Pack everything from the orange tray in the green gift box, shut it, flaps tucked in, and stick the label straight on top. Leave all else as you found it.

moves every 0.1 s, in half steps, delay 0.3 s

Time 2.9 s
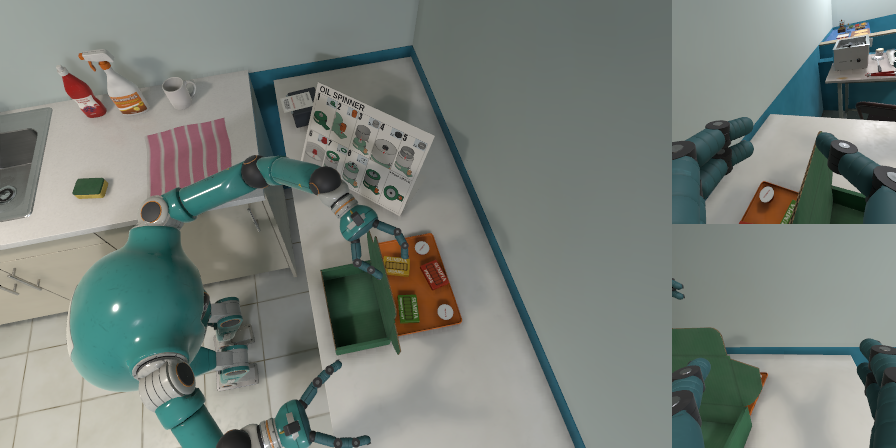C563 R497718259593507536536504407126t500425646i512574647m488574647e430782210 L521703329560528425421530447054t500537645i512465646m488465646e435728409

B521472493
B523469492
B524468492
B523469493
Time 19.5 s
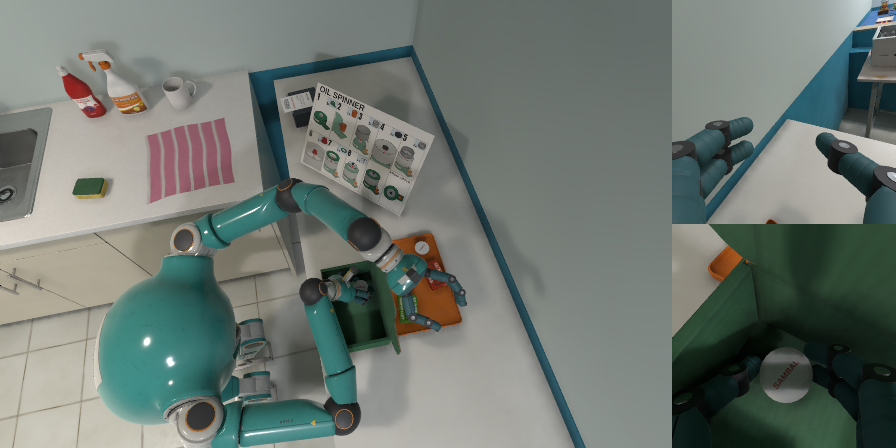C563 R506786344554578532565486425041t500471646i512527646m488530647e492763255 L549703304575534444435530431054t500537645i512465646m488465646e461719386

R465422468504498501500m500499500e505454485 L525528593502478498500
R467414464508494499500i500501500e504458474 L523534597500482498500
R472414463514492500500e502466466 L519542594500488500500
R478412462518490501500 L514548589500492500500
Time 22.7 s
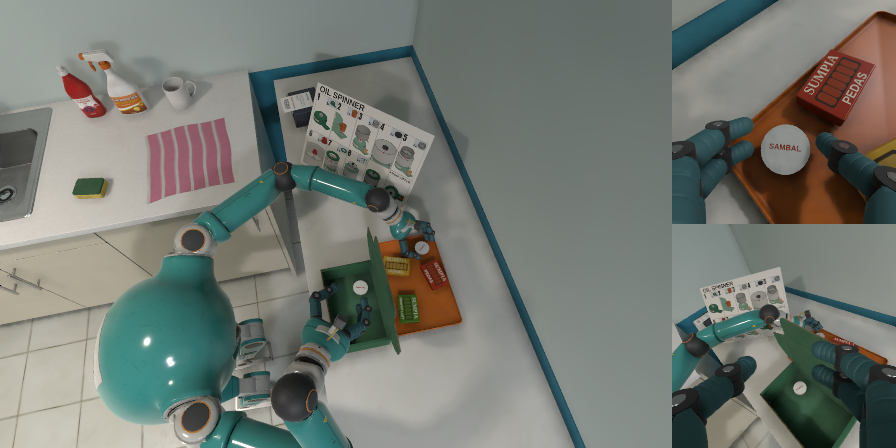C563 R497696307536546581584521451048t500467646i512532646m488532647e488735228 L556785374563571469443515419054t500537645i512465646m488465646e449749418

hold
Lt500496500i500504500m500504500
L500500500t500489500i500511500m500511500
Lt500489500
Lt500497500i500502500m500502500
Lt500496499i500503499m500504499
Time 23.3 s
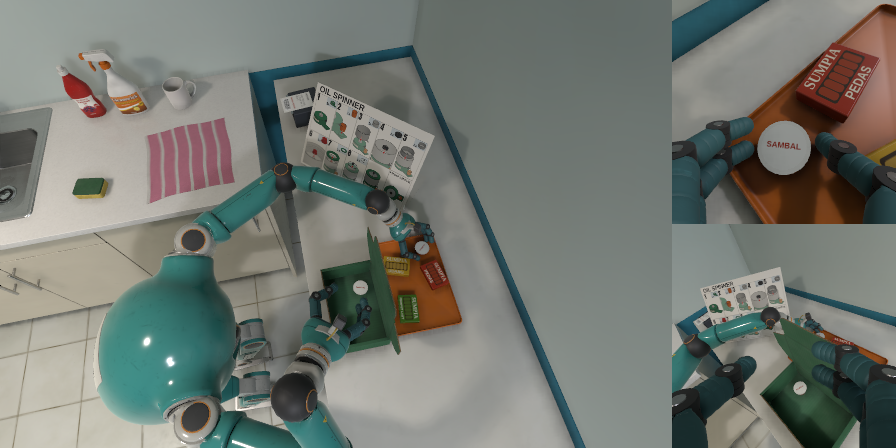C563 R497696307536546581584521451048t500467646i512532646m488532647e488735228 L556786374563571468443515419048t500533645i512469646m488469646e449749418

L500498500t500498500i500501500m500502500
Li500503500m500503500
Lt500498500
Lm500504500
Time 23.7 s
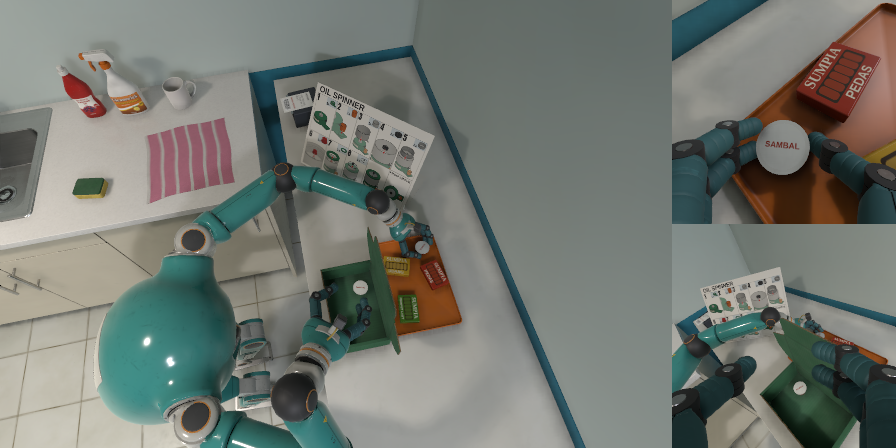C563 R497696307536546581584521451048t500467646i512532646m488532647e488735228 L556786374563571469443515419036t500527645i512474646m488474646e449749418

Lt500497499i500501500m500504499
Li500501500
L500496500
L498478502i500501500
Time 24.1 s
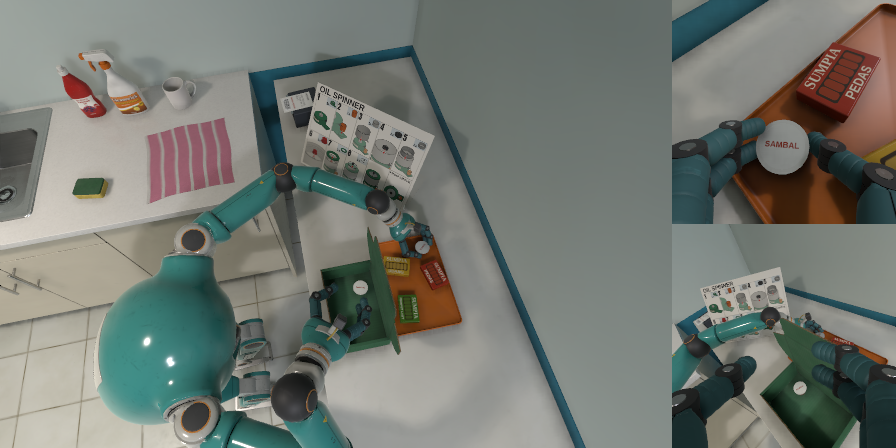C563 R497696307536546581584521451048t500467646i512532646m488532647e488735228 L556786374563571469443515419035t500527645i512476646m488474647e449749418

L491462507500496500500
L464462524500488500500
L434472542500482500500
L419478550500478500500
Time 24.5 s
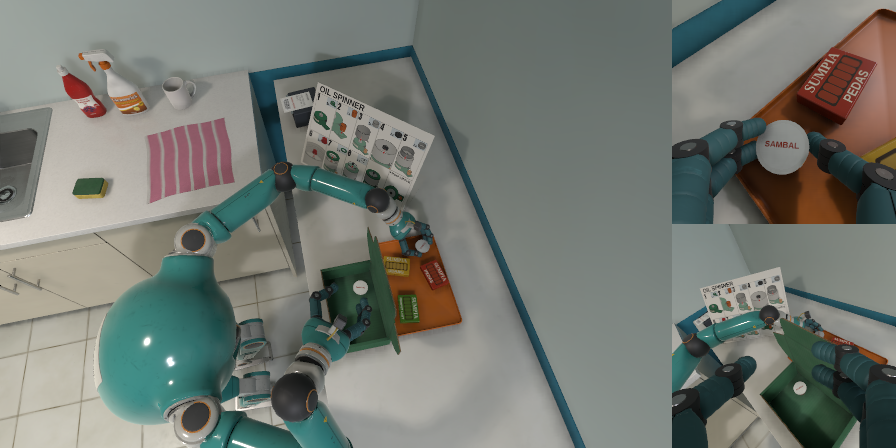C563 R497696307536546581584521451048t500467646i512532646m488532647e488735228 L555781375564571469444515418034t500526645i512477646m488474647e449747419

L413480549500474500500t500497500i500501500
L410478542500472502500m500504499
L409476536500472502500t500496499i500502499m500505499
L406474529500472500500t500495499i500502499m500506499e428466529
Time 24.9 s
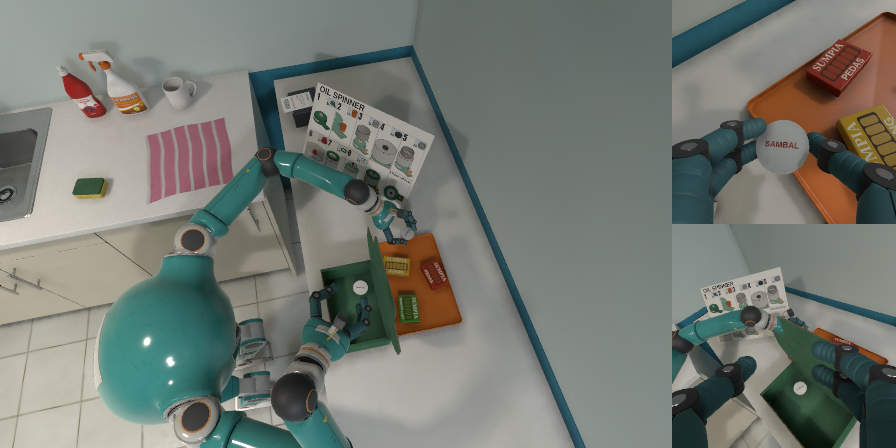C563 R497696307536546581584521451048t500467646i512532646m488532647e488736228 L539776385568570481459515410034t500526645i512477646m488474647e433741432

L403474521500470500500
L405472501500470502500i500502500
L411470477500470502500
L425470449500470502500
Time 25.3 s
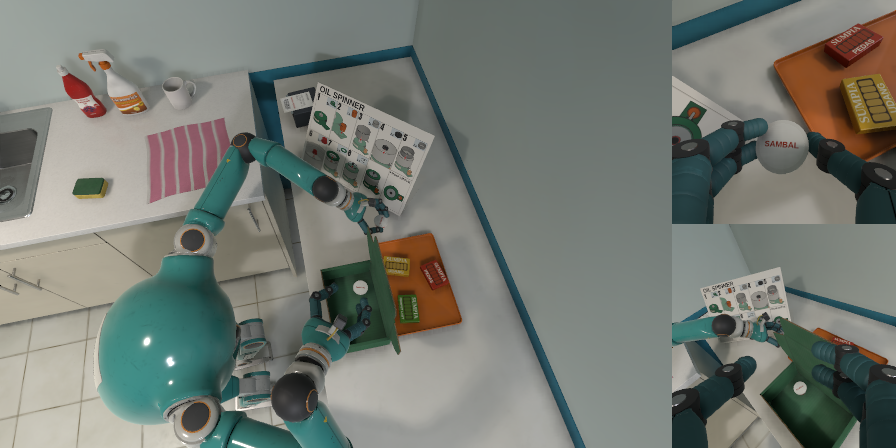C563 R497696307536546581584521451048t500467646i512532646m488532647e488735228 L518770392571570496479515403032t500526645i512478645m488474647e417734439

L444474424500470502500
L469480406500470502500e604482448
L491486397500470502500e628482424
L506492391500472500500e634486402
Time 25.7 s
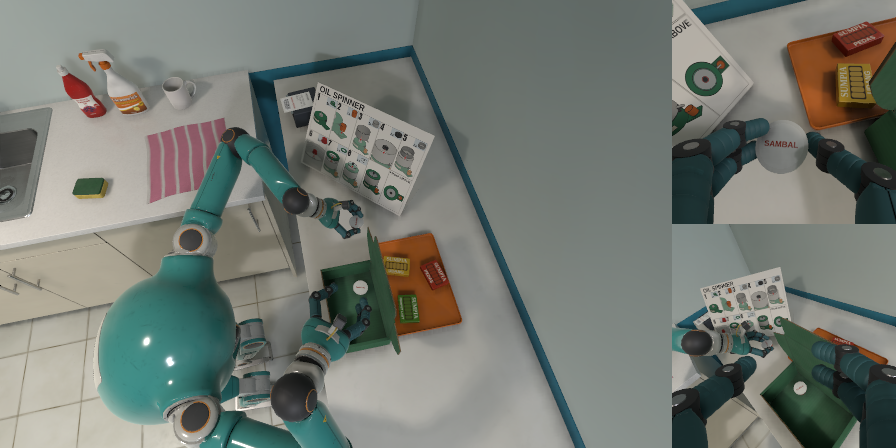C563 R496696307536546581584521451048t500467646i512532646m488532647e488735228 L501764383570570512502515401032t500525645i512479646m488474647e419731437

L516500393500472500500e622484388
L521506396500472500500e599468380
L524510403500476500500e571452378
L522516427500482500500e542456404
